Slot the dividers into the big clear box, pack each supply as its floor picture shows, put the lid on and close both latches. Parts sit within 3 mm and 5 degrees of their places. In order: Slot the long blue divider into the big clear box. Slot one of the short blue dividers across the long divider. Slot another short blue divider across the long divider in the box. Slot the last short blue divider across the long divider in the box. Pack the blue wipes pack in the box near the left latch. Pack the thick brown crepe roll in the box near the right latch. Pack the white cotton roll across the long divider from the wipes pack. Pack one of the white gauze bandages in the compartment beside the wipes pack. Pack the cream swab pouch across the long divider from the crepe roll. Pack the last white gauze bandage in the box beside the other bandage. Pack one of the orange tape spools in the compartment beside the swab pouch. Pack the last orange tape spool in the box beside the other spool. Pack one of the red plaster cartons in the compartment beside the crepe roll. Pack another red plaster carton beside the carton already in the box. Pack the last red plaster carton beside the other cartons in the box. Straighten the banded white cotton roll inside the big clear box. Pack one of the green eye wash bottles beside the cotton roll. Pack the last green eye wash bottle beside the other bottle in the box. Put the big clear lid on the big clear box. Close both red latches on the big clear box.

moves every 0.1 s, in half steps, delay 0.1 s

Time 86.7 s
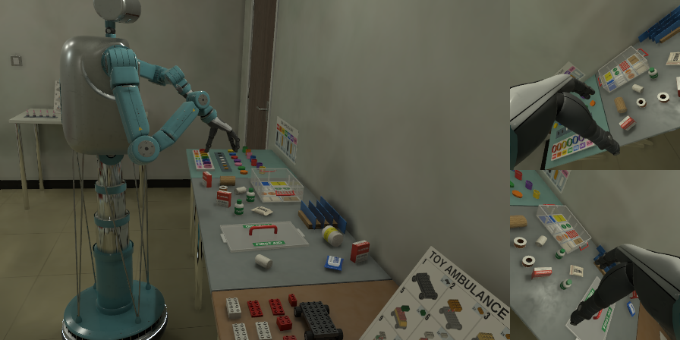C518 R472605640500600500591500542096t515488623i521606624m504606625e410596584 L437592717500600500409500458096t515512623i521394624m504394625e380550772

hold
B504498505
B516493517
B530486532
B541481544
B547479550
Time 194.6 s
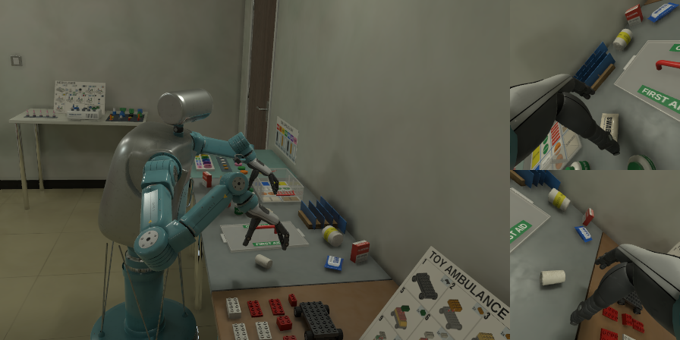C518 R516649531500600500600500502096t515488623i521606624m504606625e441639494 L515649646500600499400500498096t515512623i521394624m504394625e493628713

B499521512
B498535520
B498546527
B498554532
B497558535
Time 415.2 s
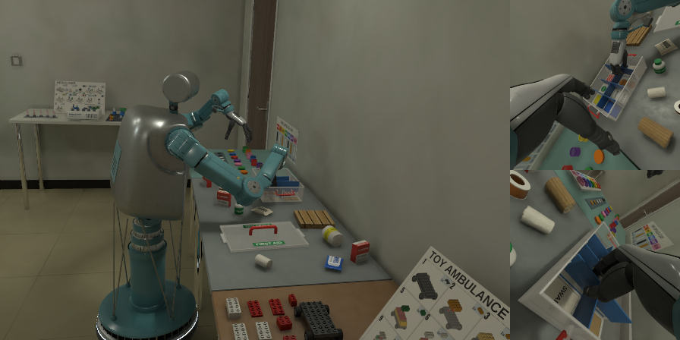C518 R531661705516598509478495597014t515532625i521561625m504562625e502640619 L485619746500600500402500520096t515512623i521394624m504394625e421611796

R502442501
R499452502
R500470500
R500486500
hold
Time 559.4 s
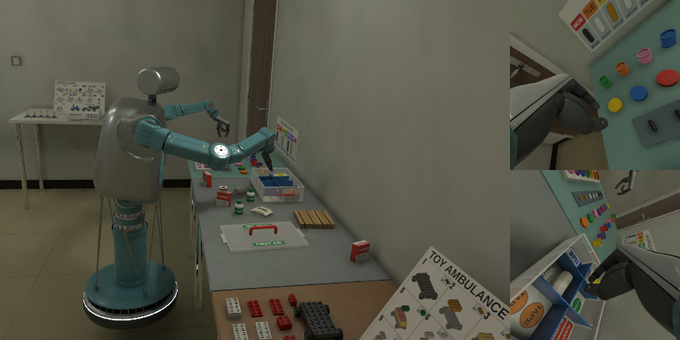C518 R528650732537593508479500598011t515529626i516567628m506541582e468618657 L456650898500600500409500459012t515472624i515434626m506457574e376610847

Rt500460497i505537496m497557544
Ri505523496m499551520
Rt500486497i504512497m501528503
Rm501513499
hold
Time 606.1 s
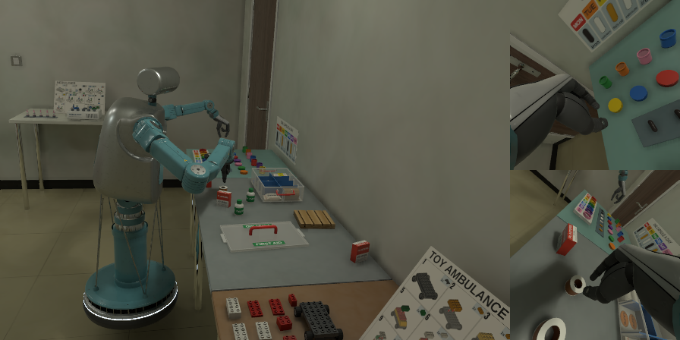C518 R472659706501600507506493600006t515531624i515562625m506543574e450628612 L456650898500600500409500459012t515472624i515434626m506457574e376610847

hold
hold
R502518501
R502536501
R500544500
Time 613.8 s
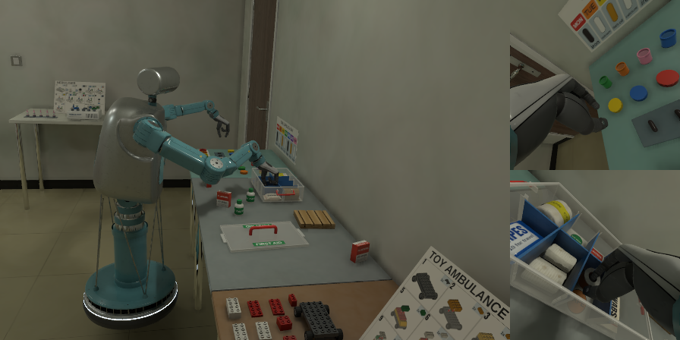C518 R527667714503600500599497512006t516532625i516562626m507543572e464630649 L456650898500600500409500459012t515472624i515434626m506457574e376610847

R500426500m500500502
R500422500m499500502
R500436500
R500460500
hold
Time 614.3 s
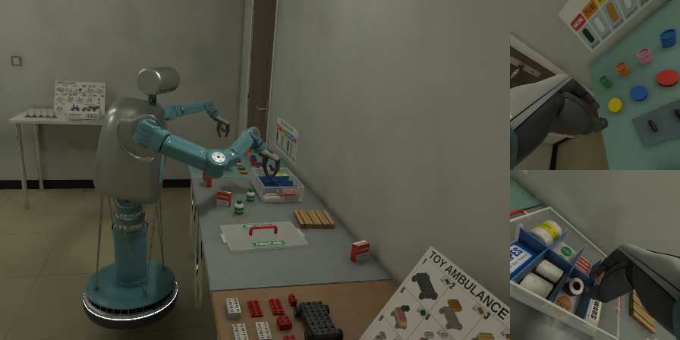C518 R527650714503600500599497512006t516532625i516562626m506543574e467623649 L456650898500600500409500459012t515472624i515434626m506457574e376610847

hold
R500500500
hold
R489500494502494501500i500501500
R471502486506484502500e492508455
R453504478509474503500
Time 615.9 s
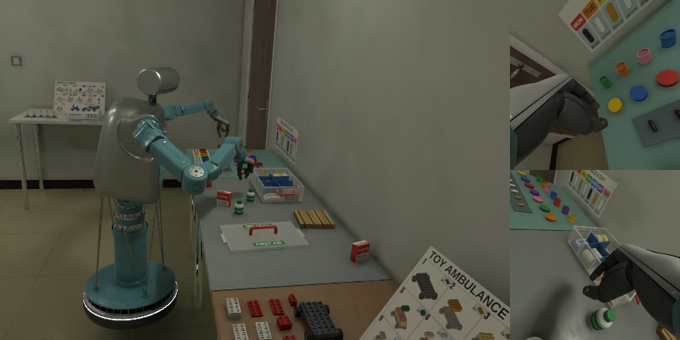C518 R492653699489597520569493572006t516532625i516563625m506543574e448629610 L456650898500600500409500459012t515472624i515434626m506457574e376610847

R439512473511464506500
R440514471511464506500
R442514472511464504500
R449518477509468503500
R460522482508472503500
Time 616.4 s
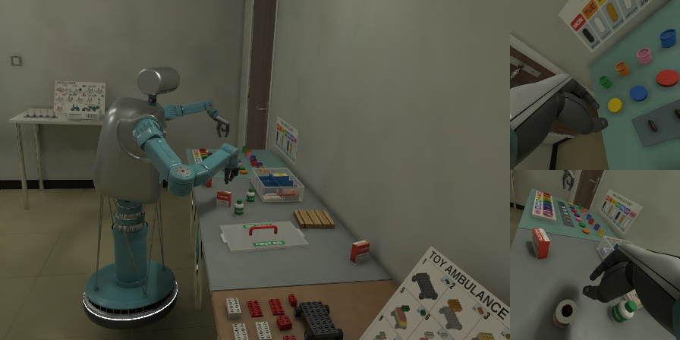C518 R476657692479595524544487589006t516532625i516563625m506543574e438626599 L456650898500600500409500459012t515472624i515434626m506457574e376610847

R476518490506482502500
hold
R498502499499498502500
hold
hold
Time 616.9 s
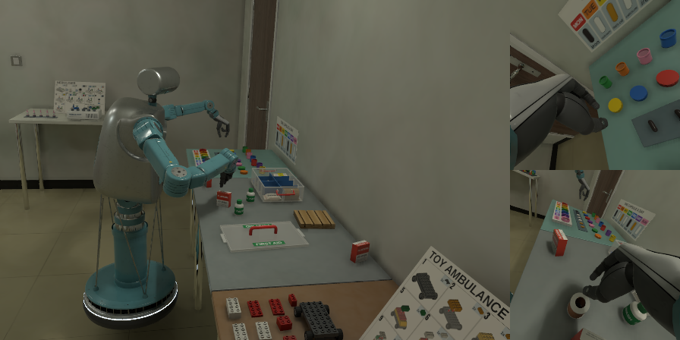C518 R473659690476594525536485592006t516532625i516563625m506543574e436627598 L456650898500600500409500459012t515472624i515434626m506457574e376610847

R500520500
R500540500500498500500
R501544498
R501538498
R500532500
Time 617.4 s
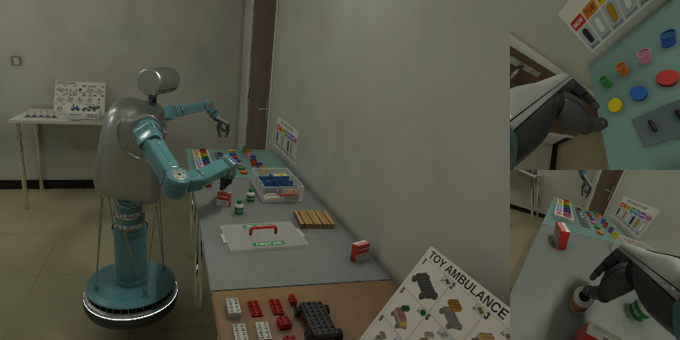C518 R473668690475594524535485592006t516532625i516563625m506543574e435630599 L456650898500600500409500459012t515472624i515434626m506457574e376610847

R499524502
R500514500
hold
hold
Rt499499500
Rt499503500i500497500
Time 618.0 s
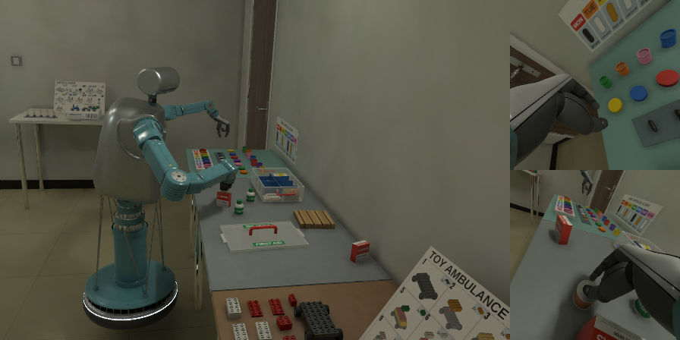C518 R473671690475594524535485592006t516531625i516563625m506543574e434631599 L456650898500600500409500459012t515472624i515434626m506457574e376610847

Rt499506500i500495500
Ri500495500
Rt500506500i500494500
Rt500505500i500494500
Rt500502499i500498499
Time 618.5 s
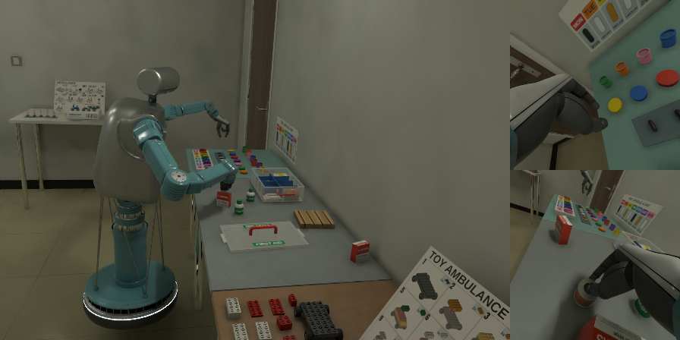C518 R473671690475594524535485592000t515537625i516557626m506543574e434631599 L456650898500600500409500459012t515472624i515434626m506457574e376610847

Rt501505498i501494498m500500499
Rt501510496i501491496m501500497
R499498502t502511496i502490496
R503484503500502500500t501511496i502489496m500500497
R511468506m500500497
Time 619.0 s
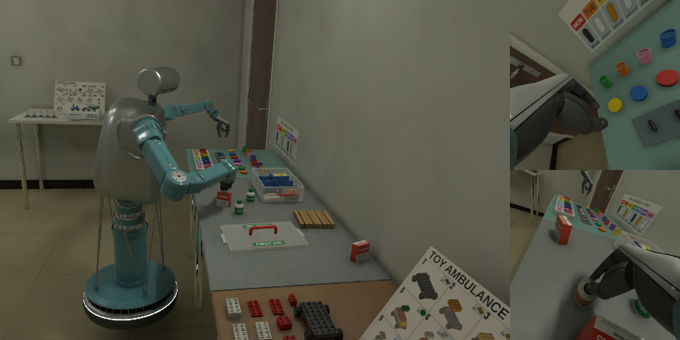C518 R473668691476594524536485592000t515538624i516556625m506543571e435631599 L456650898500600500409500459012t515472624i515434626m506457574e376610847

R535456516500506500500m500500497
R559452530500510500500m500500497
R578452539500512500500
R585454543500514500500m500500497
R588456544501514498500
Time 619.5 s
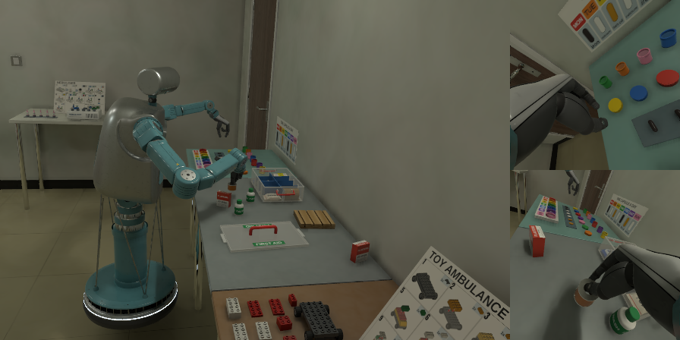C518 R491656700478594527545485588000t515538624i516556625m506544567e446631610 L456650898500600500409500459012t515472624i515434626m506457574e376610847

R590460545501514498500
R590464547501514498500m500500497
R592466548501514498500e552474570
R590472545501512498500
R585478541499512497500m500501499
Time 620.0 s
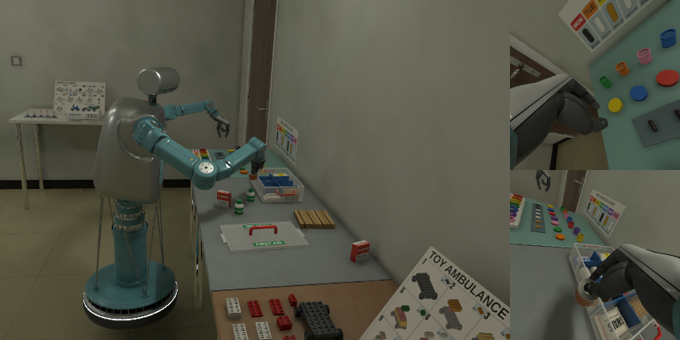C518 R513648711481594529554485583000t515538624i516556625m507544563e461626629 L456650898500600500409500459012t515472624i515434626m506457574e376610847

R567494533498510499500
R545504523501508498500
R522508510
hold
hold
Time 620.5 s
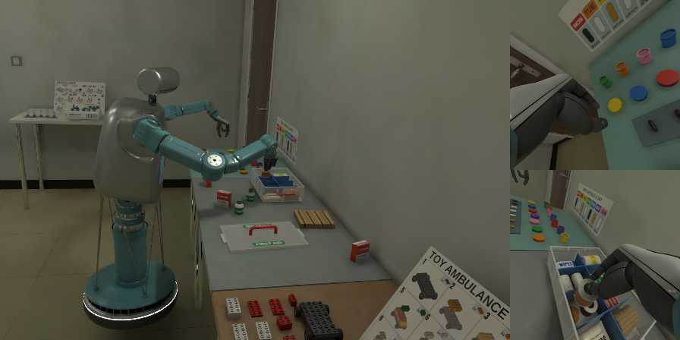C518 R523647716483594530558485580000t515538624i516556625m507545563e465624638 L456650898500600500409500459012t515472624i515434626m506457574e376610847

R500500500
R500502500497500501500
R497514501492500504500
R497528501489500509500
R498538499491500508500
R500542500
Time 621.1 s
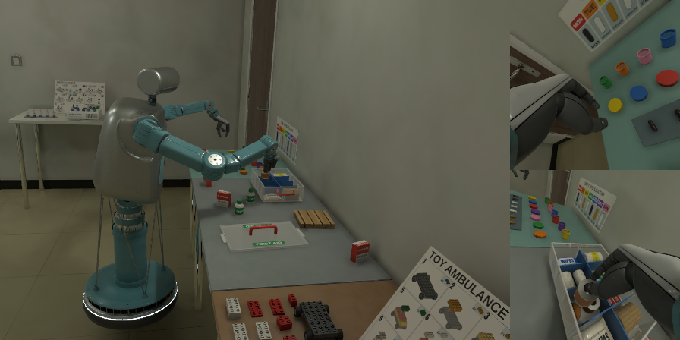C518 R523651716479595525558492581000t515538624i516556625m507545563e465624641 L456650898500600500409500459012t515472624i515434626m506457574e376610847

R500546500
R500546500
R500544500
R500542500
R500536500
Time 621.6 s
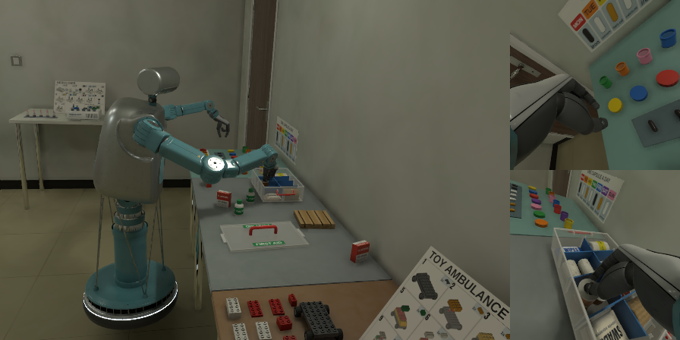C518 R523664716479595524558492581000t515538624i516556625m507545563e463629642 L456650898500600500409500459012t515472624i515434626m506457574e376610847

R500530500
R500524500
R500518500
R500510500
hold
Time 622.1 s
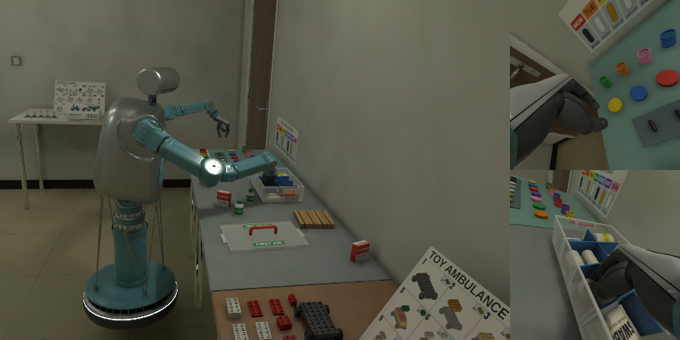C518 R523670716479595524558492581000t515538624i516556625m507545563e462631643 L456650898500600500409500459012t515472624i515434626m506457574e376610847

hold
Rt501505498i501495498
Rt500499500i500499500
Ri500501500
Rt500499500i500502500
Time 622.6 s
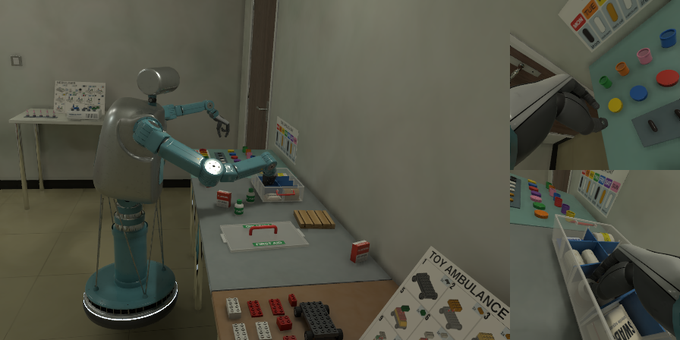C518 R523670716479595524558492581000t515537624i516557626m507545563e462631643 L456650898500600500409500459012t515472624i515434626m506457574e376610847

Rt500498500i500503500
Rt500497500i499503500
R500500500t500496500i499504500
Rt500497500
hold
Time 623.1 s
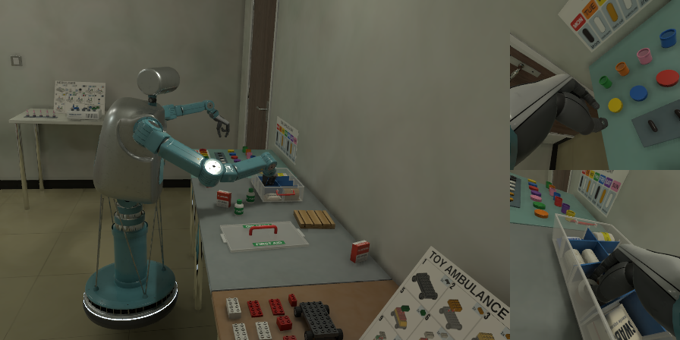C518 R523670716479595524558492581006t515532624i516562625m507545563e462631643 L456650898500600500409500459012t515472624i515434626m506457574e376610847

hold
R500494500
R500482500
R500466500m500500502
R500450500m500500504
R500438500t500499500m500499504e511468491
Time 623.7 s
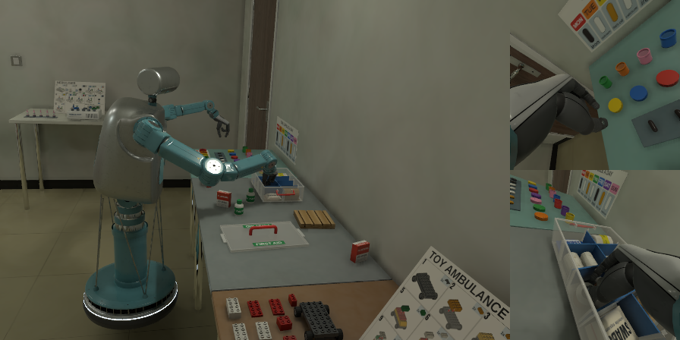C518 R523665716479595524558492581006t515532624i515562625m507545564e463629642 L456650898500600500409500459012t515472624i515434626m506457574e376610847

R500430500m500499507
R500438500m500500505
R500454500m500501504
R500474500m500500502
Rm500500503
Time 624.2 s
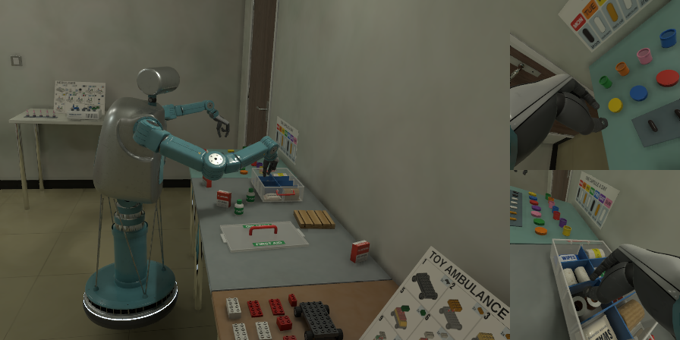C518 R523650716479595524559492581007t515531624i515562625m507544571e466622640 L456650898500600500409500459012t515472624i515434626m506457574e376610847

hold
hold
R500520500503500497500
R501536498506500494500
R499540496508500494500
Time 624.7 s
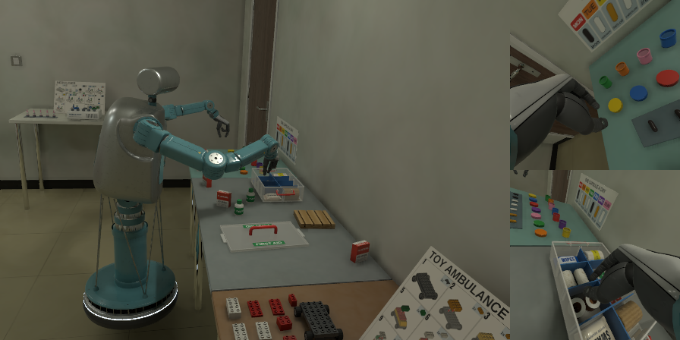C518 R523652716480595525558490581007t515531624i515562625m507544574e464625640 L456650898500600500409500459012t515472624i515434626m506457574e376610847

R499534496508500496500
R501520498
hold
R500500500
hold
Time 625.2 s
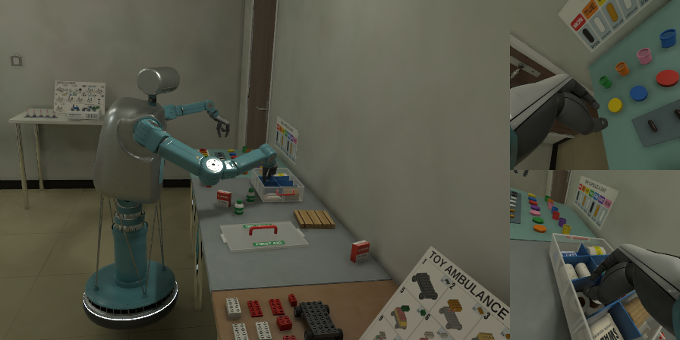C518 R523658715483594529558486580007t515531624i515562625m507544574e463628638 L456650898500600500409500459012t515472624i515434626m506457574e376610847

R500504500
R500520500
R498536499
R498542499501500498500
R500538500
R500532500
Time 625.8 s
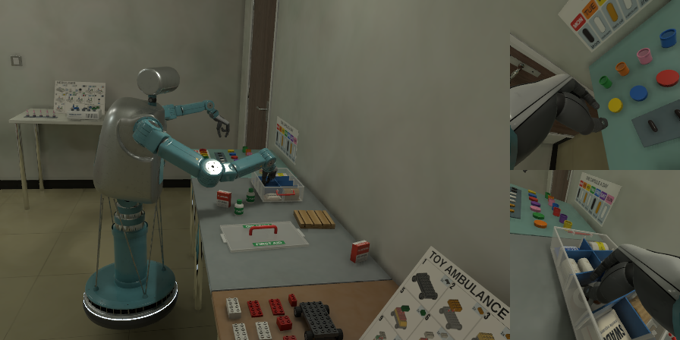C518 R523665715483594530558485580007t515531624i515562625m507544574e461632639 L456650898500600500409500459012t515472624i515434626m506457574e376610847

R500524500
R500512500
R500504500
hold
hold
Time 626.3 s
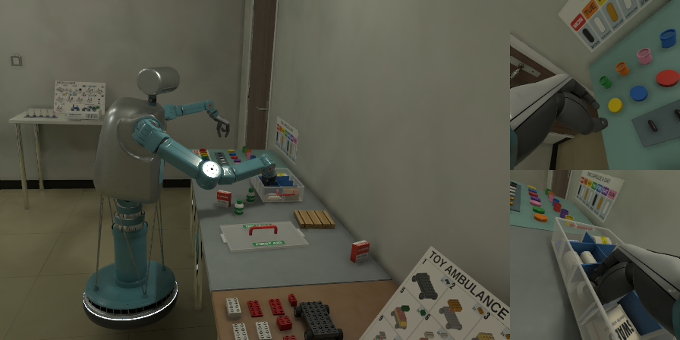C518 R523669715483594530558485580007t515531624i515562625m507544574e461633639 L456650898500600500409500459012t515472624i515434626m506457574e376610847

Rt500502500i500497500
Rt500504500i500495500
Rt500504500i500495500
Rt501504500i501495500
Rt500504500i500494500
Rt500504500i501494500
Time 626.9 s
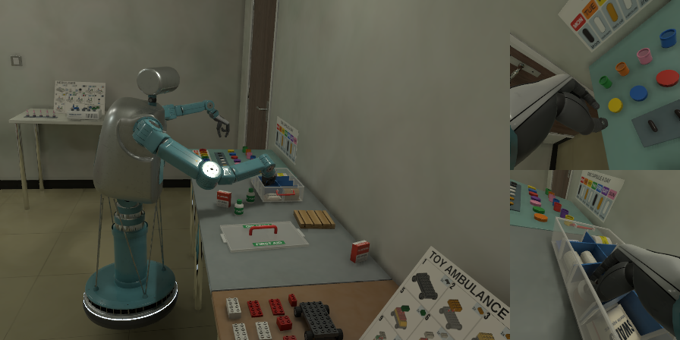C518 R523669715483594530558485580000t515536624i516556626m507544574e461633639 L456650898500600500409500459012t515472624i515434626m506457574e376610847

Rt500502499i500497498
Rt500506498i501493497m500500498
Rt501510496i502490495m500500497
hold
R500498500t501511497m500500497
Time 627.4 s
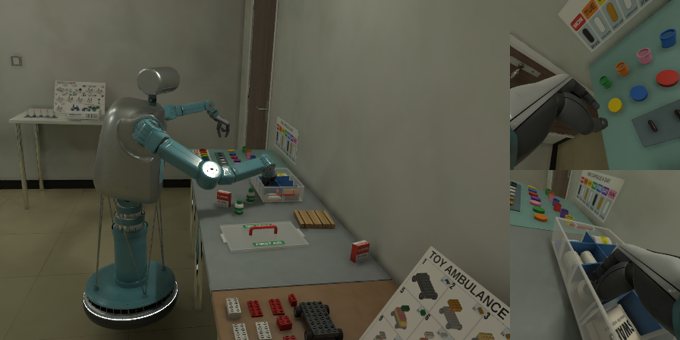C518 R523669715483594530558485580000t515537624i516555625m507544571e461633639 L456650898500600500409500459012t515472624i515434626m506457574e376610847

R500486500t501510497m500500497
R500472500m500500497
R500462500m500500497
R502460501
R502460501m500500497
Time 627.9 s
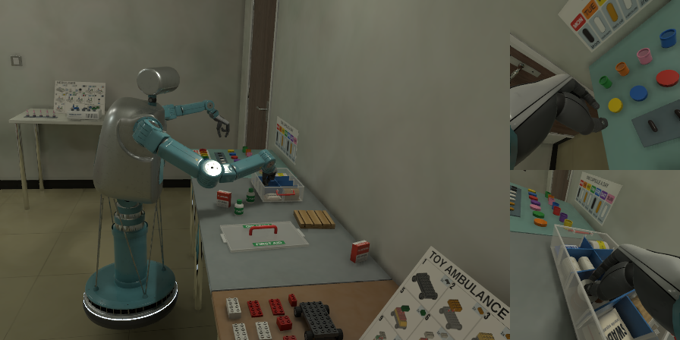C518 R523661715483594530558485580000t515537624i516555625m507544567e462631639 L456650898500600500409500459012t515472624i515434626m506457574e376610847

R500458500
R500456500m500500497
R500454500e510474495
R501454503
R503460503
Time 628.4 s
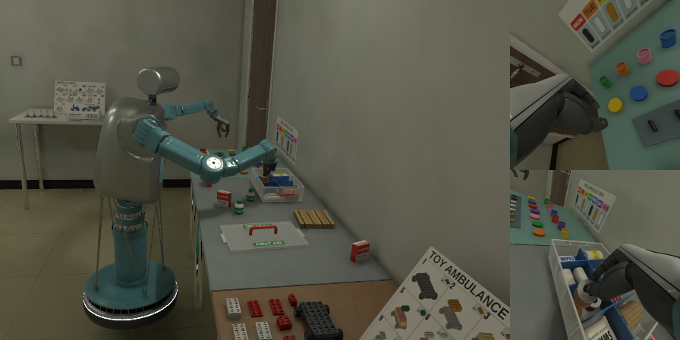C518 R523650715484594530558485580000t515537624i516555625m507544564e464625638 L456650898500600500409500459012t515472624i515434626m506457574e376610847

R501476504499498502500
hold
R500500500
hold
R500502500
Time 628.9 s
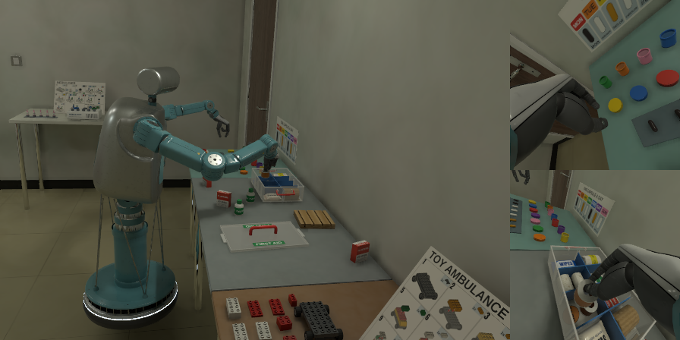C518 R523647716483594529557486581000t515537624i516555625m507544564e465623639 L456650898500600500409500459012t515472624i515434626m506457574e376610847

R499510502488500504500
R501520504478502509500
R501530504483502507500
R499540502493500502500
R501546498
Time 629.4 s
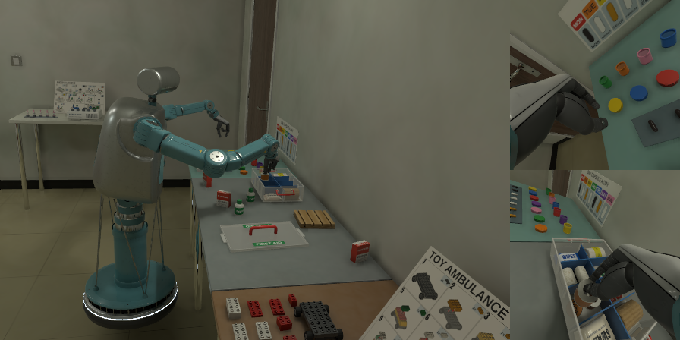C518 R523654716478596519558497581000t515537624i516555625m507544564e466622643 L456650898500600500409500459012t515472624i515434626m506457574e376610847

R500548500
R500548500
R500544500
R500538500
R500532500
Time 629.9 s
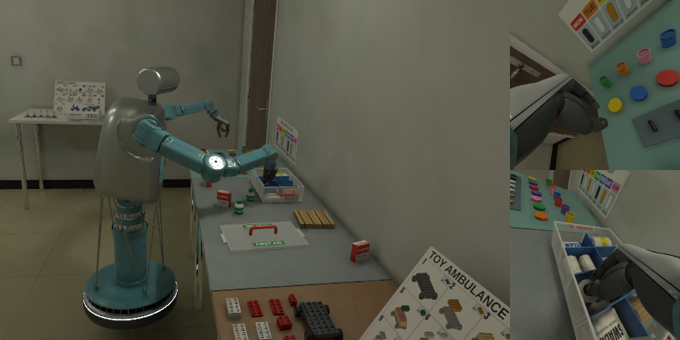C518 R523666716479596519558497581000t515537624i516555625m507544564e464628644 L456650898500600500409500459012t515472624i515434626m506457574e376610847

R500526500
R500518500
R500510500t502511497i501491497m500501499
hold
R500502500
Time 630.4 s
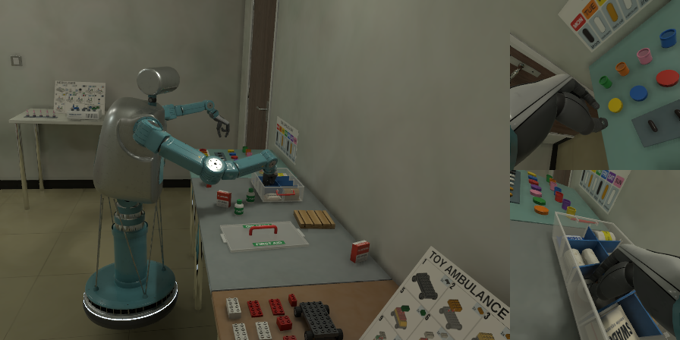C518 R523670716479596519558497581000t515537624i516555625m507545563e464629644 L456650898500600500409500459012t515472624i515434626m506457574e376610847

hold
Rt501507498i501492498
Rt500502499i500497499
Rt500499500i500501500
Rt500499500i500502500
Rt500499500i500503500
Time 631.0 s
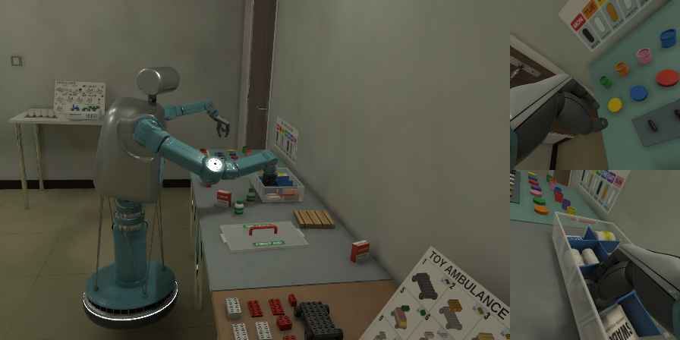C518 R523670716479596519558497581000t515535624i516556626m507545563e463629644 L456650898500600500409500459012t515472624i515434626m506457574e376610847

Rt500498500
Rt500496500i499505500m500500502
hold
Rm500499507
Rm500497506
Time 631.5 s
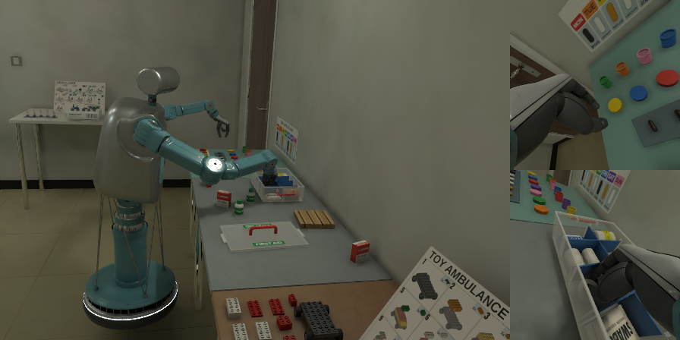C518 R523670716479596519558497581006t515532624i515562626m507545566e463629644 L456650898500600500409500459012t515472624i515434626m506457574e376610847

R500498500m499499507
R500488500m499500505
R500476500
R501458498m500500502
R501444498
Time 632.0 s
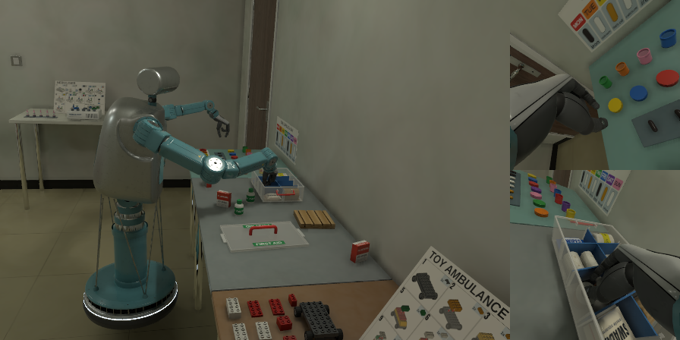C518 R523665716479596519558497581006t515531624i515562626m506543573e464628644 L456650898500600500409500459012t515472624i515434626m506457574e376610847

R502434501
R500436500e513466494
R500448500
R500466500
R500482500
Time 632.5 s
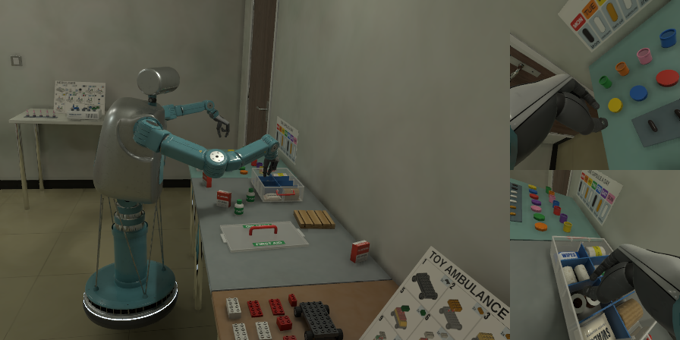C518 R523651716479596519558497581006t515531624i515562626m506543574e467621642 L456650898500600500409500459012t515472624i515434626m506457574e376610847

hold
hold
hold
R516504491498512499500t500496500i500503500
R533506484496524499500
R544506477496532499500i500503500
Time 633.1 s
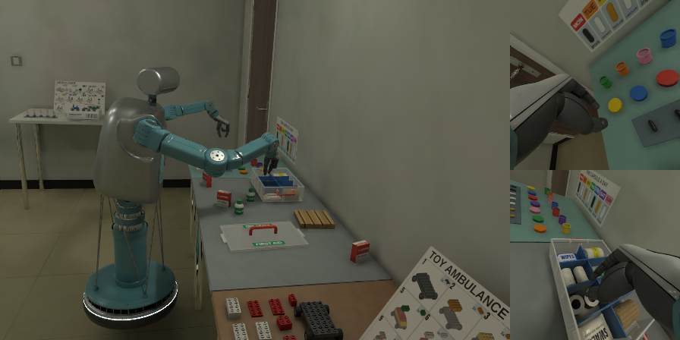C518 R525650715480596519563497578009t515530624i515563626m506543574e467620642 L456650898500600500409500459012t515472624i515434626m506457574e376610847

R546506477496534499500
R544504475494534498500
R544504477494534498500
R546506475496536499500
R546508477496536499500
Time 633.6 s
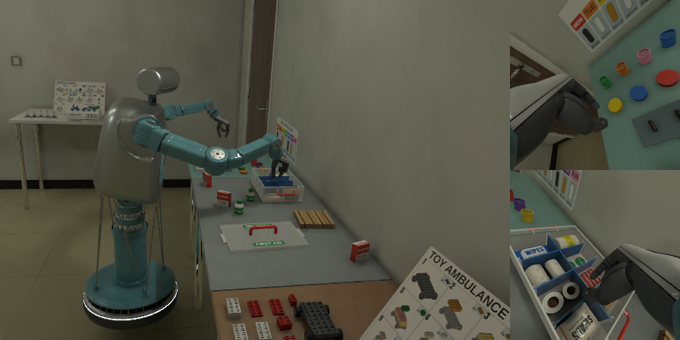C518 R539652708488597521586500552012t515528624i515565626m506543574e467618643 L456650898500600500409500459012t515472624i515434626m506457574e376610847

R546506477494534498500
R546506477494534498500
R544506477494534498500
R539508479497530497500
R525518489497518497500
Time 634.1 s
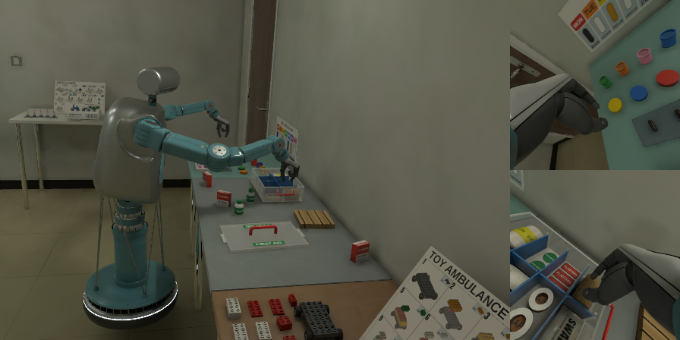C518 R550654702494598519597501526012t515528624i515565626m506543574e469616648 L456650898500600500409500459012t515472624i515434626m506457574e376610847

R510530495
R500534500
R500530500500500500500
R500522500
R500516500
